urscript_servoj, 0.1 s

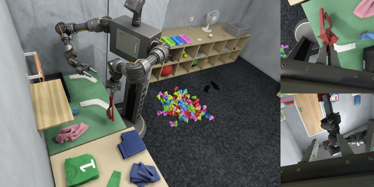R joints 63 59 -106 119 10 30 -126, 390 -112 1177, 0 100 0, -100 0 0, 49. L joints 96 9 -113 126 -65 -11 -123, 371 73 1075, 3 -7 -100, 54 -84 8, 6. Torso joints 937. Base. Camera 1138 690 2058, -65 -32 -69, -56 81 15
servoj([1.1052, 1.0264, -1.8513, 2.0764, 0.1674, 0.5305, -2.1927]) # right
rq_move(141) # right
servoj([1.6749, 0.1570, -1.9774, 2.2016, -1.1377, -0.1994, -2.1537]) # left
rq_move(241) # left
set_torso([0.937])
set_base([0.000, 0.000, 0.0000])

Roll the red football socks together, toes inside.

servoj([1.1055, 1.0263, -1.8513, 2.0766, 0.1670, 0.5297, -2.1926]) # right
servoj([1.7658, 0.1034, -1.9023, 2.1688, -1.1737, -0.0510, -1.9455]) # left
rq_move(255) # left
set_base([0.000, 0.000, 0.0004])
